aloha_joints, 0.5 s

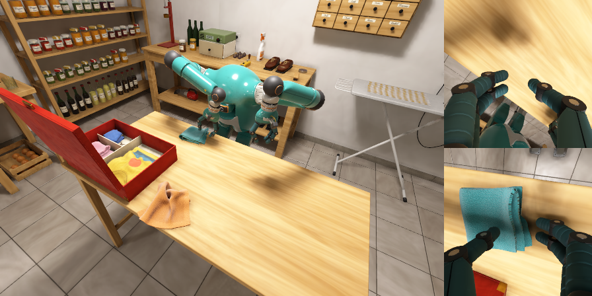R joints 153 29 -101 101 118 -82 -9, 402 31 53, 6 -27 -96, -19 94 -28, 52, tips 0 -35 146, 12 34 147, -12 34 147. L joints 132 93 -73 92 -71 111 -17, 492 376 194, 0 0 -100, 65 -76 0, 28, tips 0 23 145, 12 -22 147, -12 -22 147. Torso joints 327. Base. Camera 1203 565 714, -69 -36 -63, -50 86 5
[2.304, 1.623, -1.281, 1.614, -1.241, 1.932, -0.293, 0.22, 0.000, 0.023, 0.145, 0.012, -0.022, 0.147, -0.012, -0.022, 0.147, 2.667, 0.512, -1.766, 1.754, 2.056, -1.439, -0.154, 0.41, 0.000, -0.035, 0.146, 0.012, 0.034, 0.147, -0.012, 0.034, 0.147, 0.327, 0.000, 0.000, 0.000]

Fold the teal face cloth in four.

[2.304, 1.623, -1.281, 1.614, -1.241, 1.932, -0.293, 0.22, 0.000, 0.023, 0.145, 0.012, -0.022, 0.147, -0.012, -0.022, 0.147, 2.671, 0.538, -1.738, 1.752, 2.072, -1.444, -0.169, 0.41, 0.000, -0.035, 0.146, 0.012, 0.034, 0.147, -0.012, 0.034, 0.147, 0.327, 0.000, 0.000, 0.000]
